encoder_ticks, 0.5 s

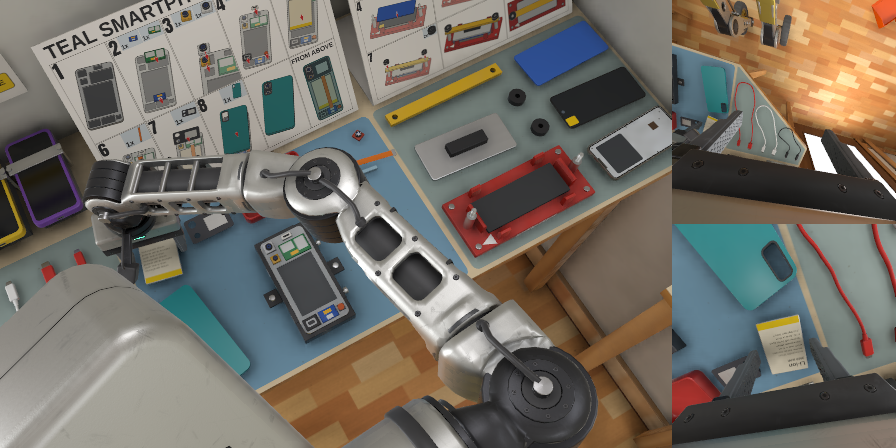R joints 79 -1 -104 49 -89 72 -114, 529 0 32, 0 0 -100, 26 96 0, 69. L joints -20 126 33 129 -58 76 -129, 319 247 288, 0 0 -100, 0 100 0, 110. Torso joints 437. Base. Camera 72 -38 981, 33 -21 -92, -54 -84 0
2944,2041,866,2604,1031,2872,750,69,1820,3484,2422,3512,1386,2908,582,110,437,0,0,2048

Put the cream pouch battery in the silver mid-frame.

2930,2034,862,2585,1027,2861,747,69,1820,3484,2422,3512,1386,2908,582,110,437,0,0,2048
